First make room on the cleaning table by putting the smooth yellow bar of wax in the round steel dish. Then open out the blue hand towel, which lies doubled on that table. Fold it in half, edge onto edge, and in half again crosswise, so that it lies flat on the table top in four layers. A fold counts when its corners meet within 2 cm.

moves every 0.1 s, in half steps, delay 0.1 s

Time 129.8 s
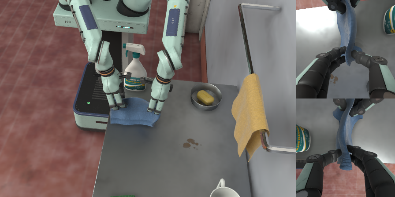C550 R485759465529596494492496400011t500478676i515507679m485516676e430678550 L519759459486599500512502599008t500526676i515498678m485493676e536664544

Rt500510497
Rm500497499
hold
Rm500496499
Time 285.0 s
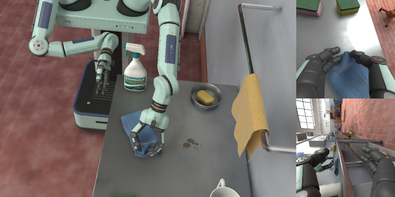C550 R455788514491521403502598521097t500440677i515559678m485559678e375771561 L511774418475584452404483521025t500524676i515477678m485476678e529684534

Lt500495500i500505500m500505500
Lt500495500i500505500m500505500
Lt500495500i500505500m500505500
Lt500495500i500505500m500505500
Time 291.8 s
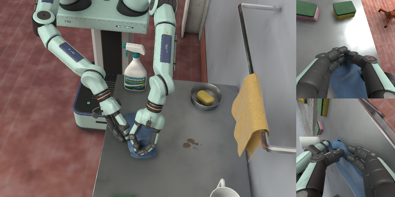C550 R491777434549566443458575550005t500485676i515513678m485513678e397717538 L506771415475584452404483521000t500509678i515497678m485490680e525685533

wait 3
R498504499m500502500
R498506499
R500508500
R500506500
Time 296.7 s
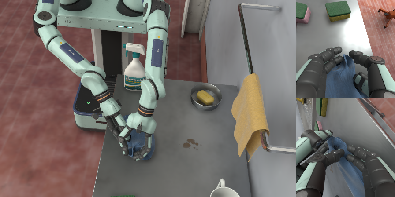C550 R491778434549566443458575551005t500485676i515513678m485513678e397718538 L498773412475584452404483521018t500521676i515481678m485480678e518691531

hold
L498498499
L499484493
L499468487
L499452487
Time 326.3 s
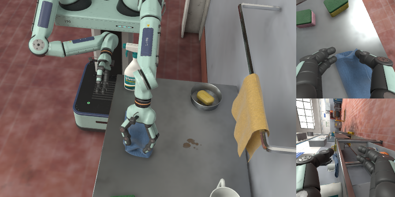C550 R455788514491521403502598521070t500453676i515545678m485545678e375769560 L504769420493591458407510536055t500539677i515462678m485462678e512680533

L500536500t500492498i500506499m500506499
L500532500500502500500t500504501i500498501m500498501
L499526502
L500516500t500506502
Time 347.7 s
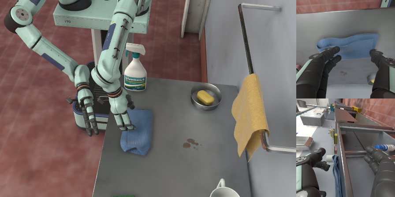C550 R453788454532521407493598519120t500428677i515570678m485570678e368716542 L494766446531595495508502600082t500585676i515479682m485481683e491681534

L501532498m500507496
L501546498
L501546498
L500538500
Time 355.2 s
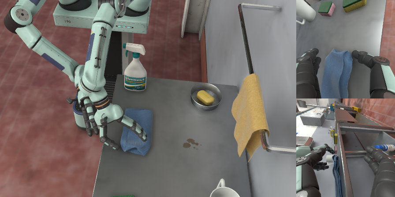C550 R453788454532521407493598519120t500428677i515570678m485570678e368716542 L488773423543578455410540483098t500530675i515409678m485410678e472689537

hold
L500512500
L500524500
L502530501500502500500
L503526499
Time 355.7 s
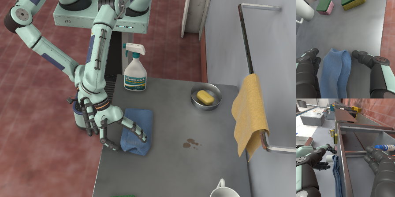C550 R453788454532521407493598519120t500428677i515570678m485570678e368716542 L488776423543578455410540483098t500530675i515409678m485410678e472691537

L509518499
L515510500
L520504500t500499500
L522504501t500497499
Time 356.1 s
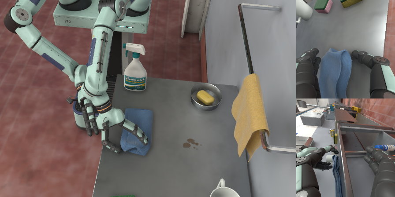C550 R453788454532521407493598519120t500428677i515570678m485570678e368716542 L491779423543578454410540483097t500529675i515409678m485410678e473692536

L522502501t500496498
L518502499t500495497
L512500498
L504498500t500502501
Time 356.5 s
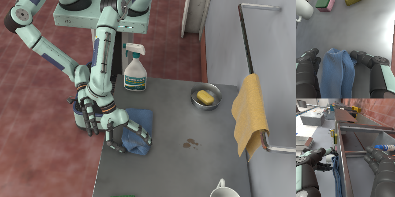C550 R453788454532521407493598519120t500428677i515570678m485570678e368716542 L495780423543578454410540484092t500524672i515409678m485410678e474691536

Lt500505503
Lt500506503
Lt500505502
Lt500504502
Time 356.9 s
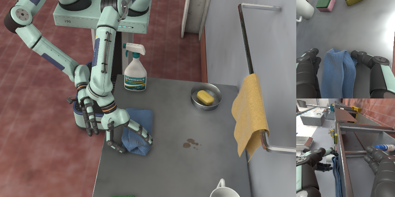C550 R453788454532521407493598519120t500428677i515570678m485570678e368716542 L495779423543578454410540483096t500528675i515409678m485410678e474691536

Lt500503501
Lt500502500
L502498501t500500499
L506494501t500498498
L510488502t500497497
L510486502t500500501
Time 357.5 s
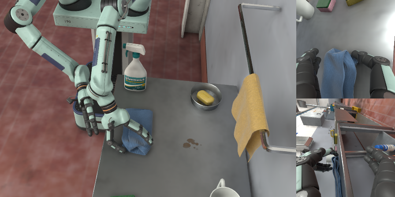C550 R453788454532521407493598519120t500428677i515570678m485570678e368716542 L495779423543578454410540483096t500528673i515409678m485410678e475689536

L506484502t500503502
L503484503t500503503
L501486507t500502502
L502490512t500501501
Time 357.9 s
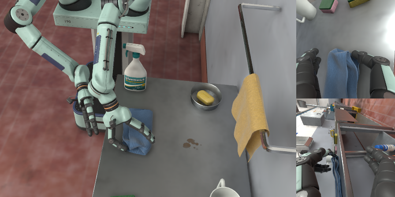C550 R453788454532521407493598519120t500428677i515570678m485570678e368716542 L497776423543578454410540484098t500530675i515409678m485410678e475686537

L500496515502498501500
L499498517
L497500516
L497500516
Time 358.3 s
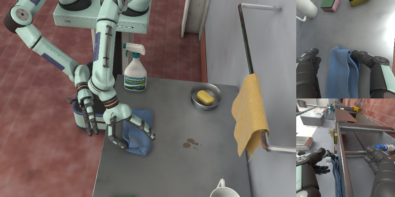C550 R453788454532521407493598519120t500428677i515570678m485570678e368716542 L497775426543578455410540483098t500530676i515409678m485410678e473682538

L499500513
hold
hold
hold
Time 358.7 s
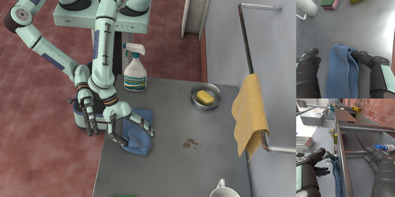C550 R453788454532521407493598519120t500428677i515570678m485570678e368716542 L496775428543578455410540483098t500530676i515409678m485410678e472681539

hold
L502506501
L504512502498502499500
L503514503
L503512503
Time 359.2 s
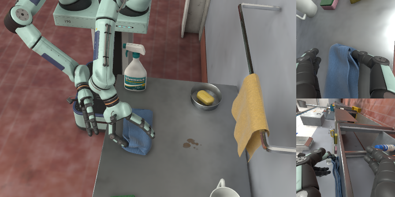C550 R453788454532521407493598519120t500428677i515570678m485570678e368716542 L497777429543578454410540484098t500530676i515409678m485410678e472681539

L501508503
hold
L500502500
hold
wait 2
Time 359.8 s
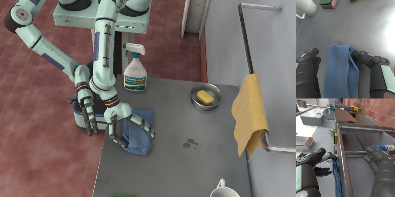C550 R453788454532521407493598519120t500428677i515570678m485570678e368716542 L497778429543578454410540484098t500530676i515409678m485410678e472682539

hold
L500502500
hold
L501502498
L499502491
L500504485
L501504483
L501500483500498500500
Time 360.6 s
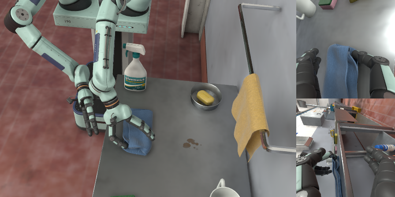C550 R453788454532521407493598519120t500428677i515570678m485570678e368716542 L497778426543578454410540484097t500529675i515409678m485410678e473685538

L500500485
L499502487
hold
hold
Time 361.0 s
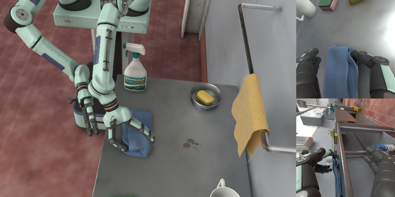C550 R453788454532521407493598519120t500428677i515570678m485570678e368716542 L497778424543578455410540483097t500529675i515409678m485410678e474688537

hold
hold
Rt500522502i500508500m500508500
Rt500527502
Rt500526501i500508500m500508500
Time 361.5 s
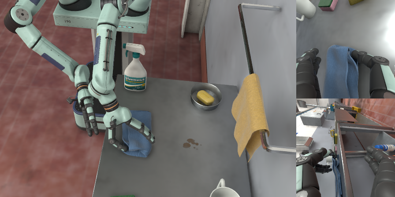C550 R453788454532521407493598519109t500444679i515576679m485576679e368716542 L497778424543578454410540483097t500529675i515409678m485410678e474688537

Rt500525499i500505500m500505500
Rt500523498
Rt500521498
Rt500515498
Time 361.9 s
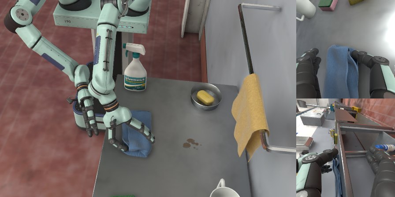C550 R453788454532521407493598519086t500473677i515581679m485581679e368716542 L497778424543578454410540483097t500529675i515409678m485410678e474688537

Rt500508499
Rt500503500
hold
hold
R485484524500494500500
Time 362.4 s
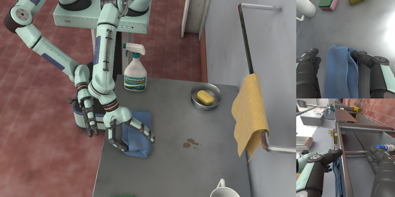C550 R453788454532521407493598519079t500480677i515581679m485581679e368716542 L497778424543578454410540483097t500529675i515409678m485410678e474688537

R470470550500488500500
R456458566500486500500
R457456569500484500500e429440528
R473448569500480500500e437430530
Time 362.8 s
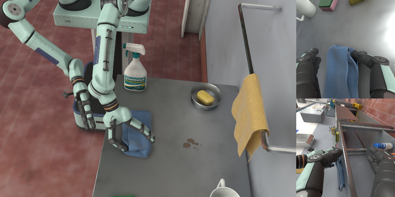C550 R447781465538521410491598519079t500480677i515581679m485581679e355706546 L497778424543578454410540483097t500529675i515409678m485410678e474688536

R491440566503478499500e455426529
R518436555502478501500e475426522
R542432544502476501500e498426514
R559430534502476501500
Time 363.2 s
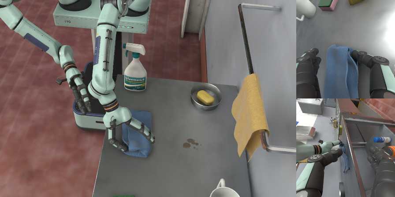C550 R447769477551522417488598519079t500480677i515581679m485581679e349691551 L497778424543578454410540483097t500529675i515409678m485410678e474688537

R564436528504478502500 L500502500
R568446514502480501500
R571460498502484501500
R572476479502488501500e551480483
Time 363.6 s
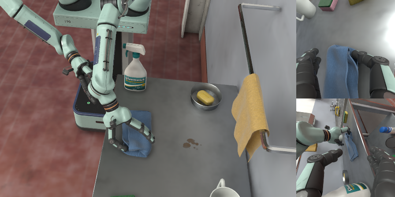C550 R461757482563524426485597518079t500480677i515581679m485581679e355681551 L497778424543578454410540483097t500529675i515409678m485410678e474688537

R567488466501492503500
R565498460
R564502458500496500500
R564500458500496500500
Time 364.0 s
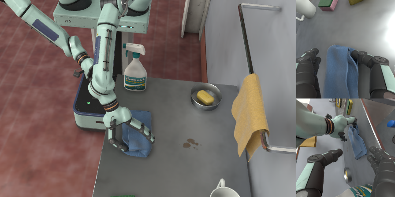C550 R475755475566525429483597518079t500480677i515581679m485581679e366682546 L497778424543578454410540483097t500529675i515409678m485410678e474688537

R562500457502496501500e558512481
R563500460e562510483
R561502459502498501500e561512485
R561502459500498500500e558512488
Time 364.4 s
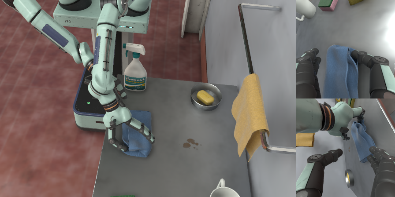C550 R487755467568525431482597518079t500480677i515581679m485581679e375684543 L497778424543578454410540483096t500528675i515409678m485410678e474688537

R555500463499496502500e550516489
R535500478
hold
hold
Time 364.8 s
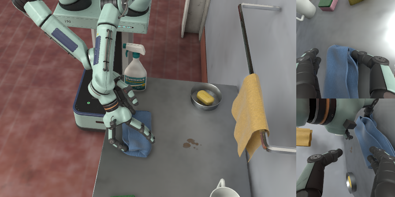C550 R498755460569526433481597518079t500480677i515581679m485581679e385687541 L497778424543578454410540483096t500528675i515409678m485410678e474688537

hold
hold
hold
R500506500
R500514500
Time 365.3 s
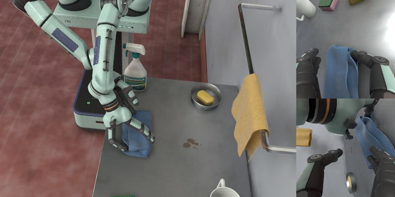C550 R498755460569526433481597518079t500480677i515581679m485581679e385687541 L497778424543578454410540483096t500528675i515409678m485410678e474688537

R500518500
R498518499501500498500
R499516502
R499516502
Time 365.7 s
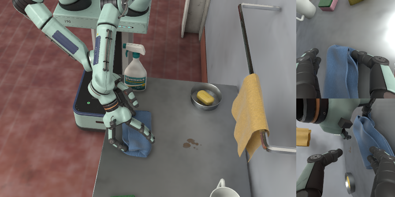C550 R498759460569526433482597518079t500480677i515581679m485581679e384691540 L497778424543578454410540483097t500528675i515409678m485410678e474688537

R499512502i500500499
R500506500
Rm500501499
hold
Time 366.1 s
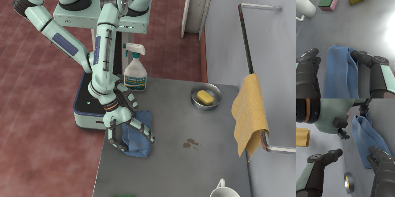C550 R498760460569526433482597518076t500480677i515578678m485579679e384692540 L497778424543578454410540483096t500528675i515409678m485410678e474688537

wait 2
L500502500
L501504498
L499504493
L500502489
L500504485
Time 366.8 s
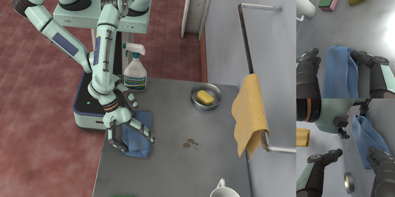C550 R498760460569526433482597518076t500480677i515578678m485578678e384692540 L496778423543578454410540483096t500528675i515409678m485410678e475689536

L500504485
L499504487
L501504487
L499504487
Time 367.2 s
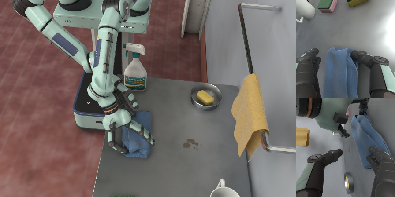C550 R498760460569526433482597518076t500480677i515578678m485578678e384692540 L496779420543578455410540483096t500528675i515409678m485410678e476693535

L500504489
hold
hold
L501502498
hold
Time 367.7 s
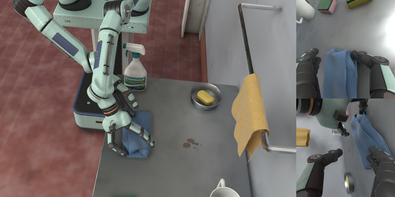C550 R498761460569526433482597518076t500480677i515578678m485578678e384692540 L496779419543578455410540483096t500528675i515409678m485410678e477696534

hold
L502504496498500499500
L501504492494500499500
L500504489494500499500
L500504489494502499500
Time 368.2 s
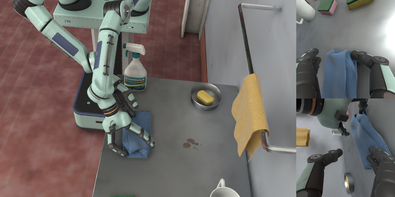C550 R498760460569526433482597518076t500480677i515578678m485578678e384692540 L496779418543577452410539482095t500527675i515409678m485410678e477696534

L501506487494500499500
L502504490494500499500
L502504494496500500500
hold
